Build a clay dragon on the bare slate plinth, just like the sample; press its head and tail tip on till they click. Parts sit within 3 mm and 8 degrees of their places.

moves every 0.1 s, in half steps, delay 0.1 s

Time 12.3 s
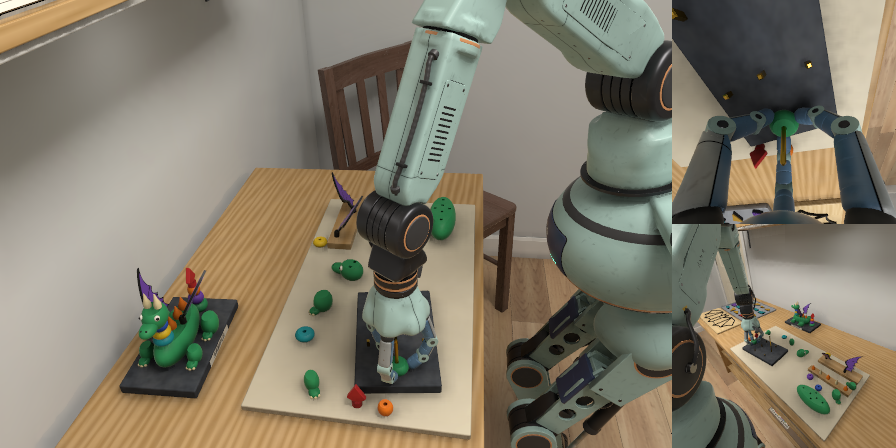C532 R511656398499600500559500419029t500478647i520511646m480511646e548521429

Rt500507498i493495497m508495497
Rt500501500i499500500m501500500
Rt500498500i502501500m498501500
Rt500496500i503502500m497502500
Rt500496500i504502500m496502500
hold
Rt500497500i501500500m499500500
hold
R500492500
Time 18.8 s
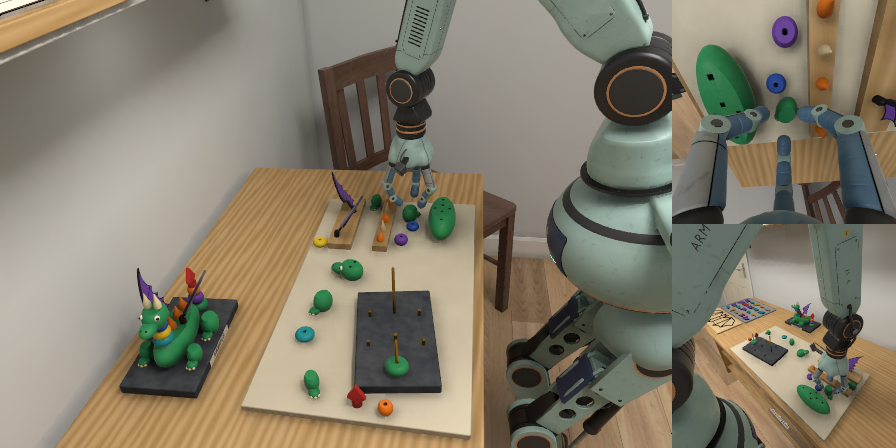C532 R528651512500600500435500576038t500473647i523513647m477513647e556509493

hold
hold
R496506501497500500500
R491514503
R494522503
R499526501
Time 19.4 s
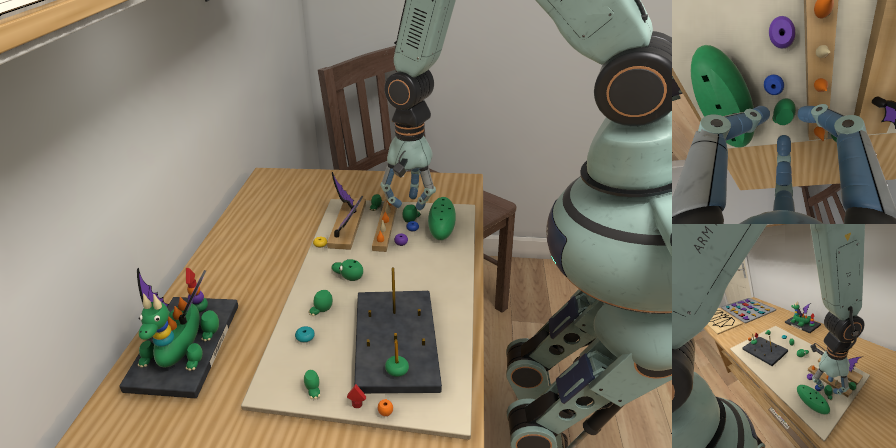C532 R527653512500600499435500576038t500473647i523513647m477513647e554511495

R500526500
R500524500
R500514500
hold
hold
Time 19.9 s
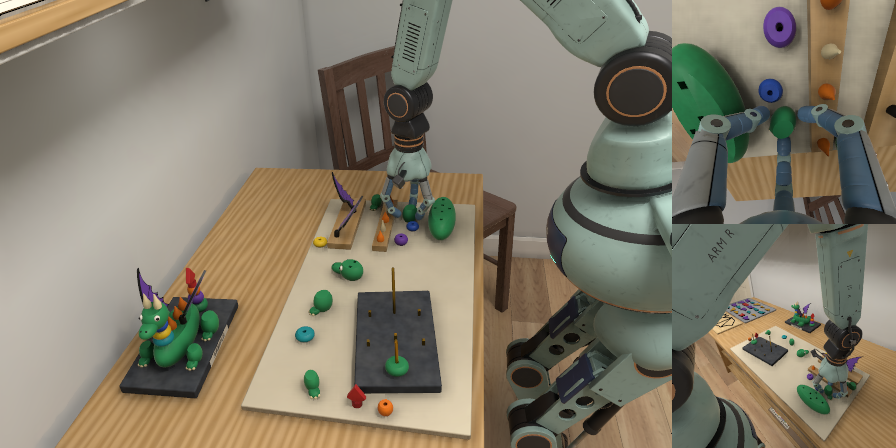C532 R527659512500600499435501576038t500473647i523513647m477513647e552514496

Rt500505500i496498500m505497500
hold
R501500499t500505500i496498500m505497500
Rt500505500i496498500m505497500
Rt500501499i499499499m502499499
Rt500506497i493496497m508495496
